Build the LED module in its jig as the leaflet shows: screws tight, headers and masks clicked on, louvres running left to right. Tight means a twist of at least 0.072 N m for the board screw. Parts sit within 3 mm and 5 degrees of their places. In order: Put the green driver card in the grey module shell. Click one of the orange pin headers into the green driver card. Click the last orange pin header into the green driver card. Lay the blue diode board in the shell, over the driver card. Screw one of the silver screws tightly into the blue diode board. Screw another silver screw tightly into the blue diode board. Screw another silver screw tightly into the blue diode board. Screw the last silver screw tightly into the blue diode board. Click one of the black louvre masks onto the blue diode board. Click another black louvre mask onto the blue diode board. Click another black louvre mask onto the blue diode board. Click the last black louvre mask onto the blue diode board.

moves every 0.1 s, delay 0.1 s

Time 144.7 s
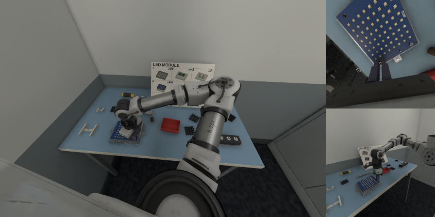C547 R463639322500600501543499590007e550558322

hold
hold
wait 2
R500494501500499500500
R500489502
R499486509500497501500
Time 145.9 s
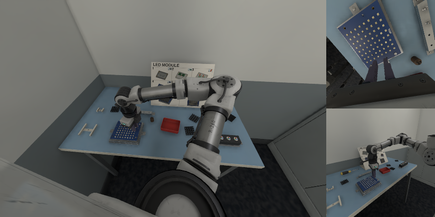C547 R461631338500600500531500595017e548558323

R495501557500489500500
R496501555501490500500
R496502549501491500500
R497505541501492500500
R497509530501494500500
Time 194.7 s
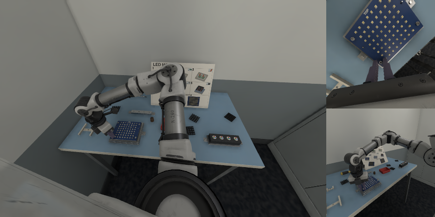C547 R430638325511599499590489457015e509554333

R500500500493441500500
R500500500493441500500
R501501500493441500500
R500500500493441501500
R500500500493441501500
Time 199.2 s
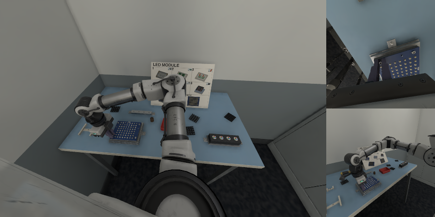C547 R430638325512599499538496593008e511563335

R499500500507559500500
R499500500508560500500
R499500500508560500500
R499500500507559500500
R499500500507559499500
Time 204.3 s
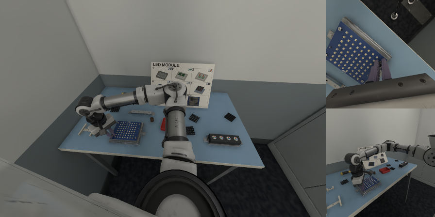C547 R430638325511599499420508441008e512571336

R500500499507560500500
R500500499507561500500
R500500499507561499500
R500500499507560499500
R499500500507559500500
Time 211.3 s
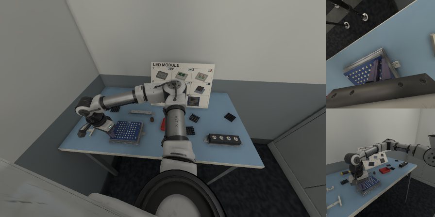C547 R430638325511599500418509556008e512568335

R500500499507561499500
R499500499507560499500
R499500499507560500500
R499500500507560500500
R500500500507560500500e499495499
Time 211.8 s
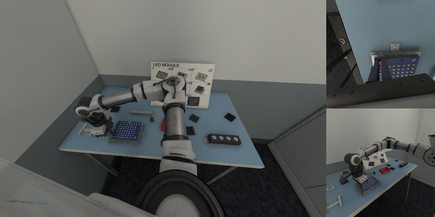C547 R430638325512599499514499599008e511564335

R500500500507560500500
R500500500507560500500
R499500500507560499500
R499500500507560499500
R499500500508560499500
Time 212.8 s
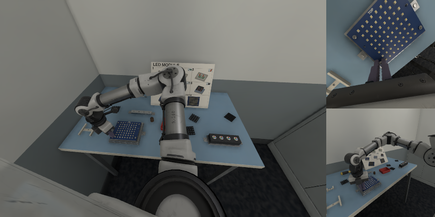C547 R430638325511599499569491428008e509553332

R499500500504535500500
R499500500502513500500
hold
hold
R501500500
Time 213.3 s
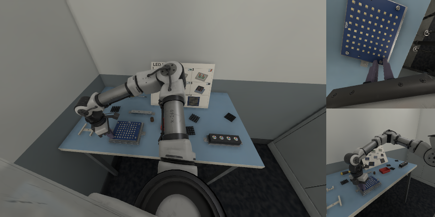C547 R430638325512599499543494410015e508551332

R501500500499496500500
R500500500497476500500
R500500500495453500500
R501500500493442501500e505515504
R500500500493441501500
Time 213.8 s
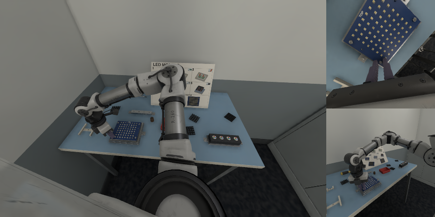C547 R430638325512599499585489448015e509555333

R500500500493441500500
R500500500493440500500
R500500500493440500500
R500500500493440501500
R500500500493440501500
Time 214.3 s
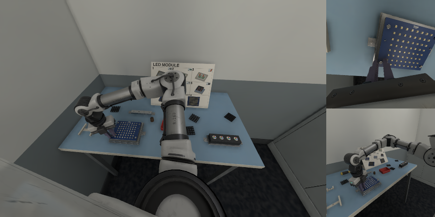C547 R430638325512599499583491554015e510560334

R500501500493441501500
R500500500493441500500
R500500500493440500500
R500501500493440501500
R501501500493441501500
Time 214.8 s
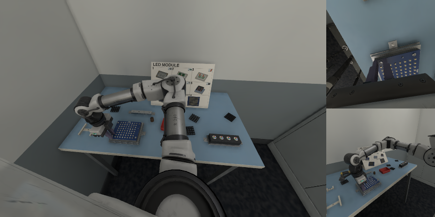C547 R430638325512599499488502599015e511565335

R500500500493441501500
R500500500493440501500
R500500500493440500500
R500500500493440500500
R500500500493440501500
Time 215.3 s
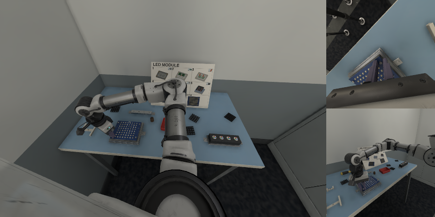C547 R430638325511599499406511533015e512569335

R500500500493441501500e503511501
R500500500493441500500
R500501500493440500500
R500501500493440501500
R500500500493441501497
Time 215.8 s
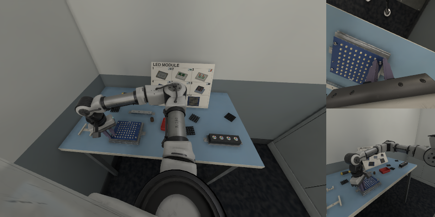C547 R430638325511599498429507430014e513573336

R500500500494441500500
R499501501494444500500
R500500500496464500500
R500500500
R500500500500498501497
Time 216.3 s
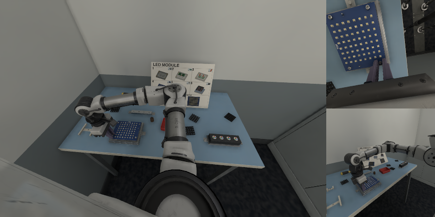C547 R430638325512599499497499400012e512574336

hold
R500500499500500500497
hold
hold
R500500499502525500500
R500500499505550500500
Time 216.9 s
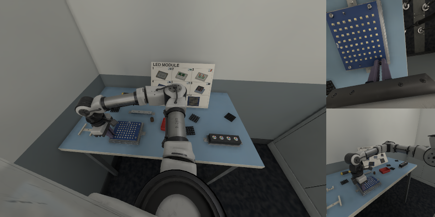C547 R430638325511599499493500400008e513573336

R500500499507559499500
R500500499507560499500
R500500499507561499500e499498500
R500501499507561500500
R499501499507560500500
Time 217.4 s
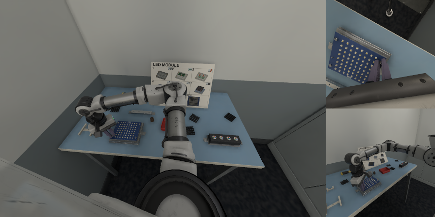C547 R430638325511599499409510460007e513571336

R499500499507560500500
R499500499506560499500
R500500499506560499500
R500500499507561500500
R499500499508561500500
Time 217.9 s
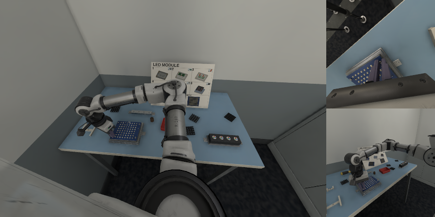C547 R430638325511599499424509565007e512568335

R499500499507560500500
R499500499507560500500
R499500500507560500500
R499500500507560500500
R499500500507560500500
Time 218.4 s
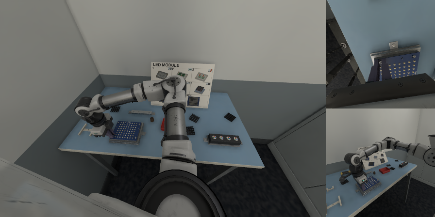C547 R430638325512599500525498597007e511564335

R499500500507560500500
R499500500507561500500
R499500500507561499500
R499500500507560499500
R499500500507560500500e498492498
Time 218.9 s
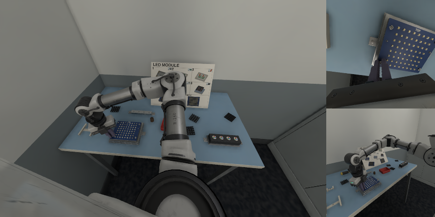C547 R430638325512599499597488520007e510558334

R499500500508560500500
R499500500507560499500
R499500500507560499500
R500500500507556500507
R500500501504535500500
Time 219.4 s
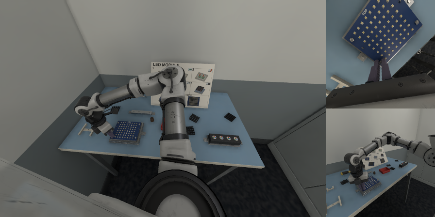C547 R430638325512599499561492421008e509552332

R500500500501513500500
hold
hold
hold
R500500501500496500500
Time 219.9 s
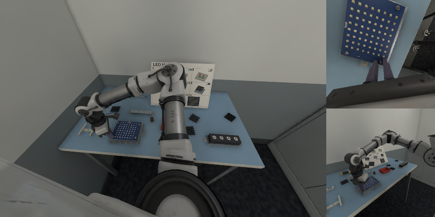C547 R430638325511599499543494410014e508552332

R501500501497477500500
R501500500495457500500
R500500500494447500500
R500500499494444500500
R500500500494444500500
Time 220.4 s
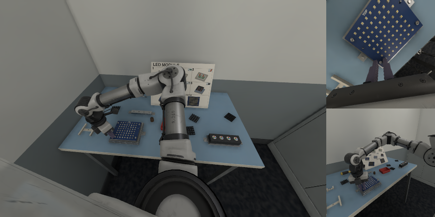C547 R430638325512599499588489454014e509556333

R500500500493444500500e502513503
R500500500493445500500
R500501500493445501500
R500500500494444501500
R500500500494444501500
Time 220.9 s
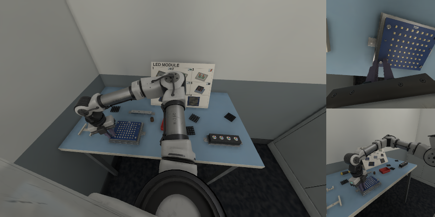C547 R430638325512599499584491553014e511561334

R500500500495444503500
R500500500496444506500
R501501500497444507500
R500502500498448507500
R499501500499467505500
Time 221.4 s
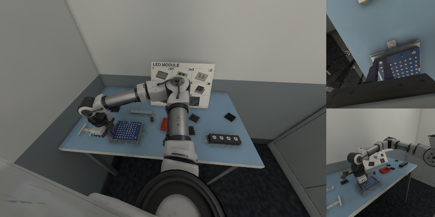C547 R430638325503600501497499600014e517566335

hold
hold
hold
R500500500500500500485
hold
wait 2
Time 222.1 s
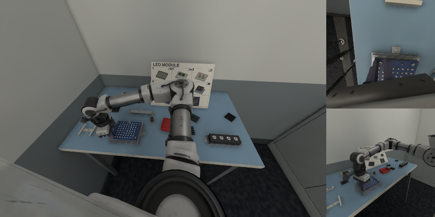C547 R430638325500600500478500597008e519567335

hold
hold
R500501500500503499500
R500501500500509499500
R500501500500515500500
R501501500500517500500
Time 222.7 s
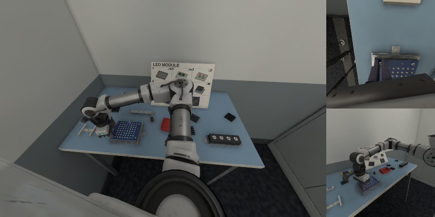C547 R430638325501600500486500599008e518567335

R501501500500517500500
R500501500500516500500
R500501500500512500500
R500501500500506500500
hold
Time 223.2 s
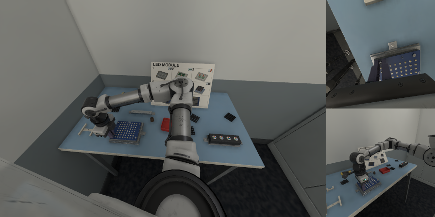C547 R430638325500600500512500599008e518566335

hold
R500501500500509500500e501505501
R500501500500517500500
R500501500500520500500
R500501500500520500500
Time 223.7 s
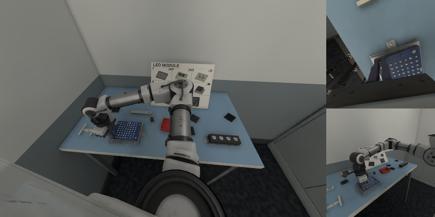C547 R430639325500600500528500596008e518567335

R500501500500513500500
hold
hold
R500501500500500500510
hold
hold
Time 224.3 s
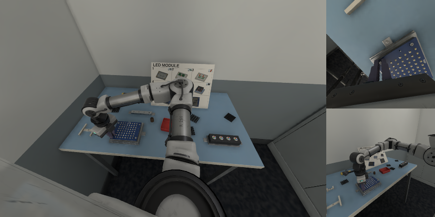C547 R430639325501600500542500591008e518567335

hold
hold
hold
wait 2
R500494499500501500500
R503488500500503500489
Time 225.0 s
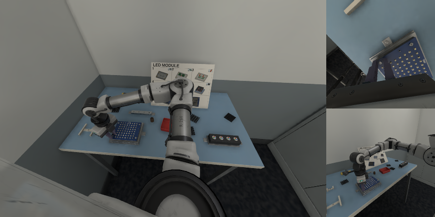C547 R430639325501600500543500590018e518567335

R514484504500507500500
R526484508500511500500
R542489513500517500500
R553495516500521500500
R559498518500523500500
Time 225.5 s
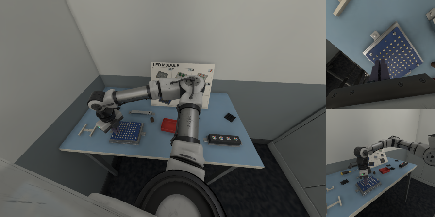C547 R444632329500600500561500579003e536562330

R561499518500524500500
R561500518500525500500
R561501518500524500500
R561501518499524499500
R561500517499524499500
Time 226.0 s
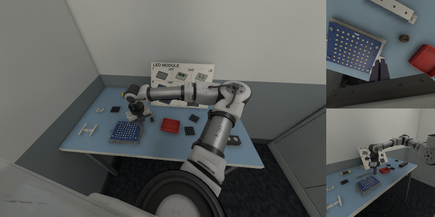C547 R476632339500600500589500545003e564560313

R561500517500524499500
R561500517500524500500
R561500518500524500500
R561500518500524499500
R561500518500525499500
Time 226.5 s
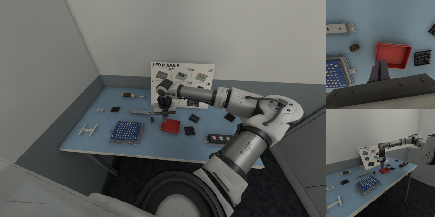C547 R509632349500600499600500501003e581559294

R561500517500525500500e516502472
R560500517500524500500e513504476
R559501517500523499500e510504481
R553505515500521499500
R545510513500519499500
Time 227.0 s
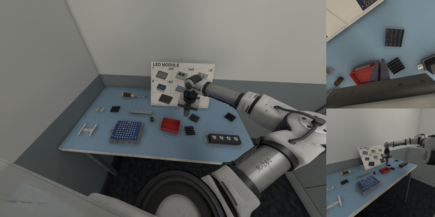C547 R541631359500600499590500457003e587560282

R531517509501515499500
R518521505501510500500
R508518502500505500500
R502512501500502500500
R500506501500501499500
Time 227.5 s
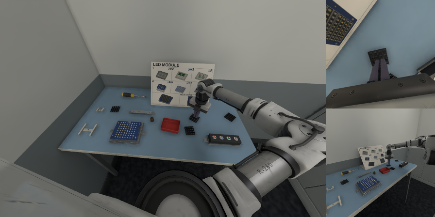C547 R553640362499600499580500439003e588565281

R500502500
hold
hold
R498501501
R497503502500499500500
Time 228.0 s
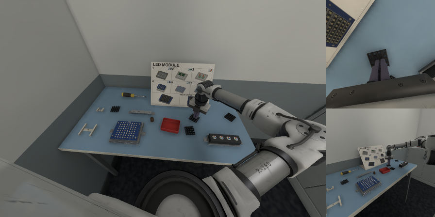C547 R553641362500600499579499439003e588565282

R498506502
R499508501501499500500
R499507501
R499505500
R500504500
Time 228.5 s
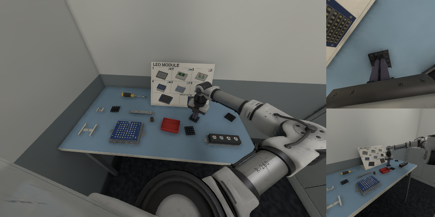C547 R552644363500600500580500440003e588566283

hold
R500501500500500500495
hold
hold
hold
hold
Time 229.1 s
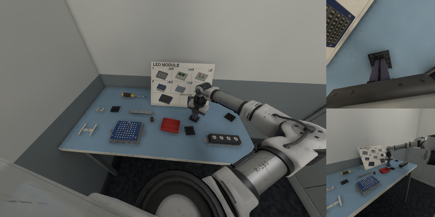C547 R552644363500600500580500440001e588567283

hold
hold
R500497500500499500500
R500492500500497500500
R498484499500493500500
R494477499500488500500
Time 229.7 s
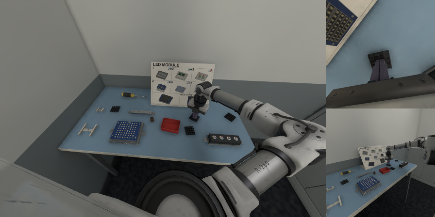C547 R551641363500600500583500444001e588565282

R485473497500483500500
R475475495499479500500
R461482493499474500500
R450490490500469500500
R443497488500467500500
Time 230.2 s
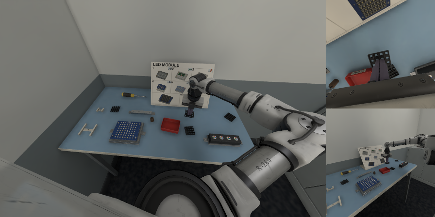C547 R535630359501600500599499485001e585559286

R441499488500466501500
R439500488500465501500
R439500488500464500500
R439500488500464500500
R439500488499465500500e473507536
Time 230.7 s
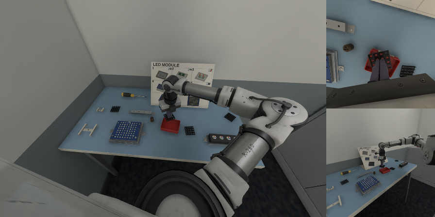C547 R503630352501600500587499549001e576560301

R439500488499465500500
R439500487500465501500
R440500487500466501500
R442500488500467500500
R448501490500470500500
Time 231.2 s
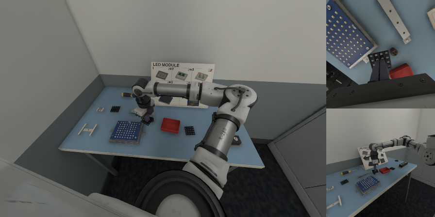C547 R471630345501600500540500592001e556562319

R455502491500474501500
R466504493500481501500
R476506495500487500500
R487508497500493500500
R495508499500497500500
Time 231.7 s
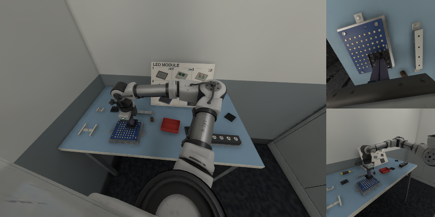C547 R454633342501600500508500600001e543565327

R500505500
hold
R500500500
hold
R500500500
R501500499500499500500
R501501499
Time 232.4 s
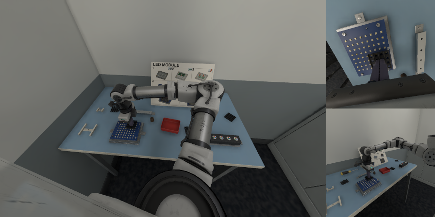C547 R454634341500600500507500600001e543565328

R501502499
R501503500
R500504500
R500505500
R500505500
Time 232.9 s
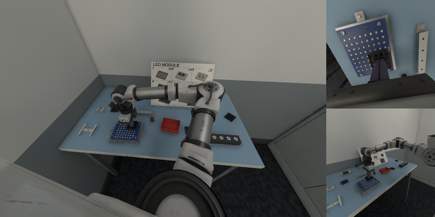C547 R454636341500600500507500600001e543566328

R500505500
R500504500
hold
R500500500
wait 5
R500504500
R500507500
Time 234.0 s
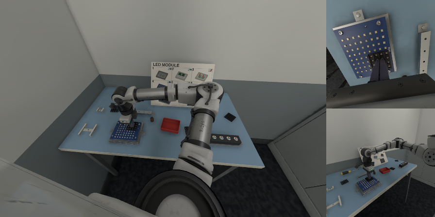C547 R454637341500600500507500600001e543567328

R500509500
R500512500
R500515500
R500517500
hold
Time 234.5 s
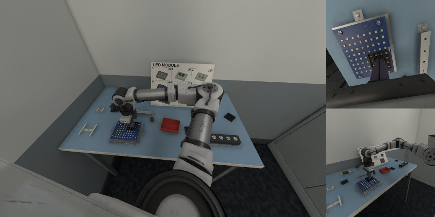C547 R454638342500600501507499600001e543568329

hold
R500511500
R499506499
R499502499
R499500500
R499499500
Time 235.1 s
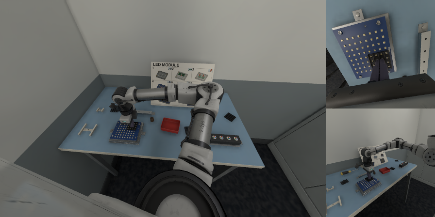C547 R454637341500600500507500600001e543567328

hold
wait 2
R499499500500500501510
R499500500500500501506
hold
R499499500500500500500
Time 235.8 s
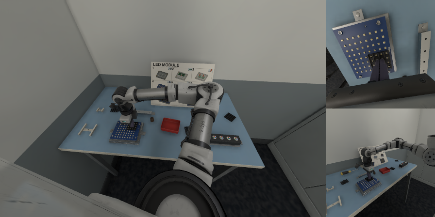C547 R454637341500600500507500600002e543567328

hold
hold
hold
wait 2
R500495499500501500500
R500490500500502500500
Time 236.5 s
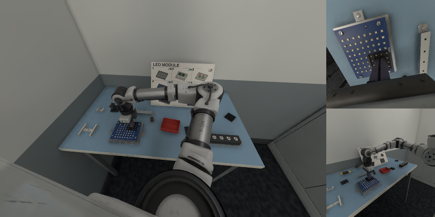C547 R454637341500600500507500600003e543566328

R496488505500506500500
R490489511500511500500
R480492520500519500500
R472495529500527500500
R466498535500533500500
